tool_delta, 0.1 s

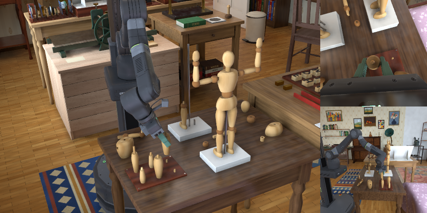R -16 793 1232, 49 87 12, 24 0 -97, 34. Base. Camera 1638, -2 46 89, 100 5 0

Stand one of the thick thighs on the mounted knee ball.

R533476461500500500496 B500500500
